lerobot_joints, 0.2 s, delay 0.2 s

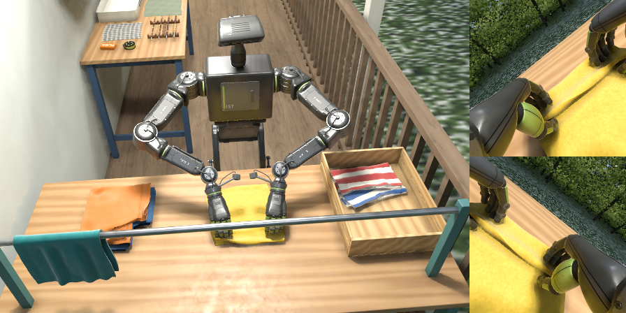R joints 80 35 -107 98 22 -46 90, 576 -87 824, 22 13 -97, 96 17 24, 30, tips 15 24 125, 21 70 125, 4 69 125, -12 70 122, -28 72 110. L joints 83 32 -111 97 23 -47 94, 574 73 825, 21 -13 -97, -96 17 -23, 30, tips 15 -25 124, 21 -70 125, 4 -69 126, -13 -70 122, -27 -72 109. Torso joints 393. Base. Camera 1617 -79 2119, -75 2 -66, 6 100 -3
{"right_j1.pos": 79.7, "right_j2.pos": 35.0, "right_j3.pos": -106.8, "right_j4.pos": 97.5, "right_j5.pos": 21.8, "right_j6.pos": -46.5, "right_j7.pos": 89.6, "right_grip.pos": 31, "right_thumb_x.pos": 15.2, "right_thumb_y.pos": 24.4, "right_thumb_z.pos": 124.5, "right_index_x.pos": 21.1, "right_index_y.pos": 69.6, "right_index_z.pos": 125.1, "right_middle_x.pos": 4.0, "right_middle_y.pos": 68.9, "right_middle_z.pos": 125.4, "right_ring_x.pos": -12.3, "right_ring_y.pos": 69.6, "right_ring_z.pos": 121.7, "right_little_x.pos": -27.8, "right_little_y.pos": 71.6, "right_little_z.pos": 109.6, "left_j1.pos": 82.8, "left_j2.pos": 32.0, "left_j3.pos": -110.8, "left_j4.pos": 97.1, "left_j5.pos": 22.6, "left_j6.pos": -47.2, "left_j7.pos": 93.6, "left_grip.pos": 31, "left_thumb_x.pos": 14.9, "left_thumb_y.pos": -24.6, "left_thumb_z.pos": 124.0, "left_index_x.pos": 20.9, "left_index_y.pos": -69.5, "left_index_z.pos": 125.3, "left_middle_x.pos": 4.0, "left_middle_y.pos": -69.4, "left_middle_z.pos": 125.6, "left_ring_x.pos": -12.5, "left_ring_y.pos": -69.6, "left_ring_z.pos": 122.0, "left_little_x.pos": -27.1, "left_little_y.pos": -71.9, "left_little_z.pos": 109.2, "t1.pos": 392.7, "forward.pos": 0.0, "left.pos": 0.0, "turn_left.pos": 0.0}

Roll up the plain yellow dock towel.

{"right_j1.pos": 78.3, "right_j2.pos": 35.0, "right_j3.pos": -106.5, "right_j4.pos": 97.2, "right_j5.pos": 19.1, "right_j6.pos": -46.4, "right_j7.pos": 90.6, "right_grip.pos": 31, "right_thumb_x.pos": 15.0, "right_thumb_y.pos": 24.4, "right_thumb_z.pos": 124.5, "right_index_x.pos": 21.1, "right_index_y.pos": 69.7, "right_index_z.pos": 125.0, "right_middle_x.pos": 3.9, "right_middle_y.pos": 69.3, "right_middle_z.pos": 125.5, "right_ring_x.pos": -12.4, "right_ring_y.pos": 69.9, "right_ring_z.pos": 121.7, "right_little_x.pos": -27.8, "right_little_y.pos": 71.7, "right_little_z.pos": 109.6, "left_j1.pos": 81.6, "left_j2.pos": 32.0, "left_j3.pos": -110.5, "left_j4.pos": 96.7, "left_j5.pos": 20.0, "left_j6.pos": -47.1, "left_j7.pos": 94.5, "left_grip.pos": 31, "left_thumb_x.pos": 14.8, "left_thumb_y.pos": -24.4, "left_thumb_z.pos": 124.0, "left_index_x.pos": 20.9, "left_index_y.pos": -69.7, "left_index_z.pos": 125.3, "left_middle_x.pos": 4.0, "left_middle_y.pos": -69.3, "left_middle_z.pos": 125.7, "left_ring_x.pos": -12.5, "left_ring_y.pos": -69.7, "left_ring_z.pos": 121.9, "left_little_x.pos": -27.1, "left_little_y.pos": -72.1, "left_little_z.pos": 109.2, "t1.pos": 393.0, "forward.pos": 0.2, "left.pos": 0.0, "turn_left.pos": 0.0}
